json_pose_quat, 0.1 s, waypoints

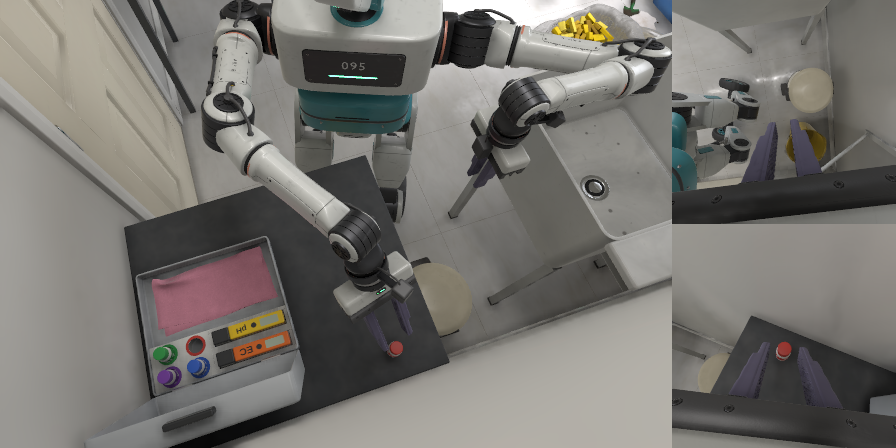R 651 114 109, 43 33 -84, 61 -79 0, 42. L 298 284 94, 0 0 -100, 92 39 0, 20. Base. Camera 751 29 921, -36 -5 -93, -8 100 -2
{"right": {"position": [0.651, 0.114, 0.109], "rotation": [0.091, -0.908, -0.309, -0.269], "gripper": 0.042}, "left": {"position": [0.298, 0.284, 0.094], "rotation": [0.002, -0.551, -0.834, 0.001], "gripper": 0.020}, "base": [0.000, 0.000, 0.000]}

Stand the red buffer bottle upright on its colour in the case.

{"right": {"position": [0.666, 0.124, 0.061]}, "left": {"position": [0.297, 0.284, 0.094], "rotation": [-0.004, -0.551, -0.834, -0.001]}}
